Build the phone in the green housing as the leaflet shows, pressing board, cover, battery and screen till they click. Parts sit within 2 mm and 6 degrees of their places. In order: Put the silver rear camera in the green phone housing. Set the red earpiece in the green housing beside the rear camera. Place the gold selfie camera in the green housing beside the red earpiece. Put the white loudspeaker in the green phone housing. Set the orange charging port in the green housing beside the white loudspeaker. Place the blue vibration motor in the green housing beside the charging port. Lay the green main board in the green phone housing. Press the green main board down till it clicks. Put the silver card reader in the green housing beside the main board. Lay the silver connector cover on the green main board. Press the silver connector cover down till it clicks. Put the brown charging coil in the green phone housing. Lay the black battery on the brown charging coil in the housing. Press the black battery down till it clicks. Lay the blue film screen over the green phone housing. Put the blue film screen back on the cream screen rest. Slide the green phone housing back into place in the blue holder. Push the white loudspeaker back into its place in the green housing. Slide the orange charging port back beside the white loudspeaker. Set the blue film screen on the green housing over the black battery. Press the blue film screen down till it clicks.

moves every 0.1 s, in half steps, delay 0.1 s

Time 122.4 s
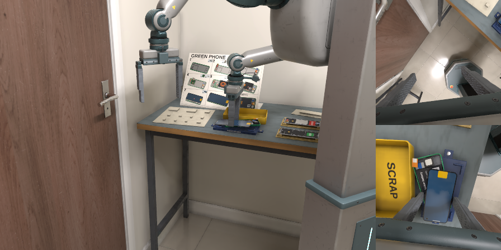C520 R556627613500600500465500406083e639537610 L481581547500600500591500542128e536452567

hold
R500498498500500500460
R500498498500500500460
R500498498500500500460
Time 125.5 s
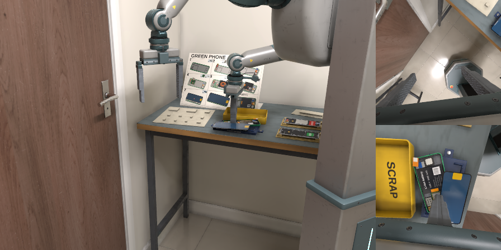C520 R556627613500600499465499406000e638537609 L482581546500600500591500542128e536452567

R504492496
R504492496
hold
R502494496
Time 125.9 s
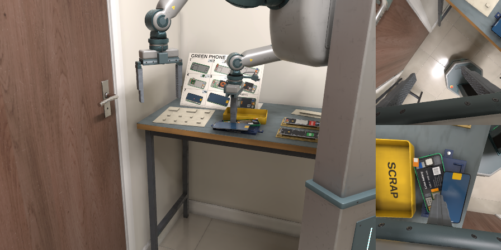C520 R556626613500600499465499406000e638537610 L481581547500600500591500542128e536452567

hold
hold
hold
R500496498
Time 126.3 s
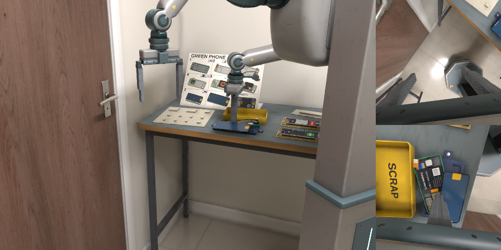C520 R557626613500600500465500406000e639537610 L482581547500600500591500542128e536452567

R500494498
R500490498
R500486496502500500513
R499476492504500500500
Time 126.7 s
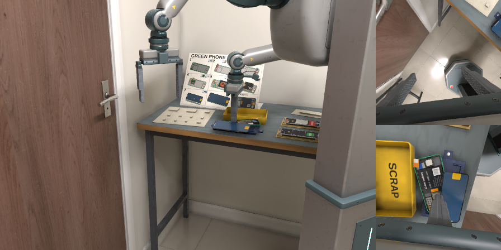C520 R556625613500600500465500406000e639536610 L482581547500600500591500542128e536452567

R495468484506500498539
R490474471512500495500
R483486455516498493540
R481496447519498491535
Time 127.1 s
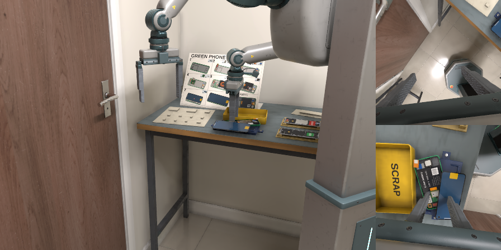C520 R556622612500600502465502406051e638535611 L482581547500600500591500542128e536452567

R481500447520498493500
R487500461
R493500478508500497500
R497500490504500498500
